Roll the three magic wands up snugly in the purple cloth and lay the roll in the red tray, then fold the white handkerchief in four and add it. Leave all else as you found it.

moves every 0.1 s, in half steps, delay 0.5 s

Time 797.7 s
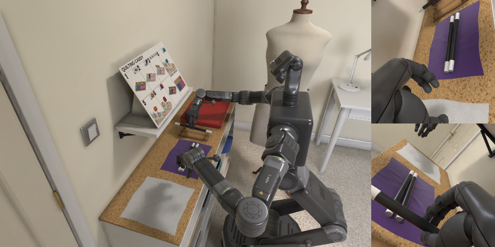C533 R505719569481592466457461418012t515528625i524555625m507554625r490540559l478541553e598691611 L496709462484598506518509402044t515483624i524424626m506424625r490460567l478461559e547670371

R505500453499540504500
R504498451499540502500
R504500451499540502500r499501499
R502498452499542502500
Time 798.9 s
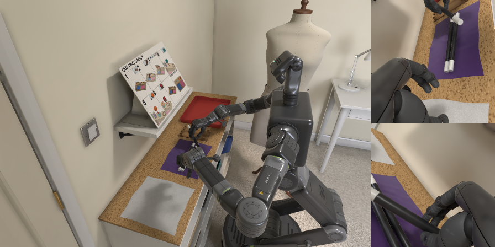C533 R506719542457590490414456475012t515528625i524555626m507554625r489542556l478542551e605704606 L496709462484598506518509402044t515483624i524424626m506424625r490460567l478461559e547670371

R501508456500542500500
R501520456500540500500
R501536465500532500500
R502556477500520502500
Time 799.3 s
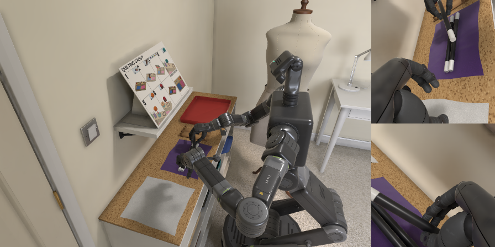C533 R506719534454589501411454501012t515528625i524555626m507554625r489542556l478542551e600718589 L496709462484598506518509402044t515483624i524424626m506424625r490460567l478461559e547670371

R502560493500510502500
R502556500e521508501
R502542501
R500534500
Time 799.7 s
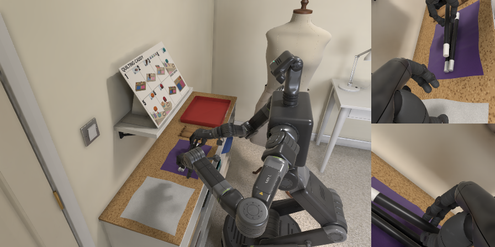C533 R506722525456589513415454526012t515528625i524555626m507554625r489542556l478542551e594726569 L496709462484598506518509402044t515483624i524424626m506424625r490460567l478461559e547670371

R502524500
hold
Rt501512497i498494498m499493498r500501500
R500502502
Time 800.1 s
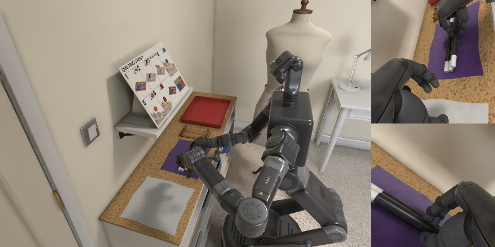C533 R506733523456588517418453532012t515528625i524555626m507554625r489542556l478542551e597729564 L496709462484598506518509402044t515483624i524424626m506424625r490460567l478461559e546670371

hold
hold
Rt501509498i500497498m500497497r500499502l500499501
Rt500503499i500505499m500505498r501496504l501498505
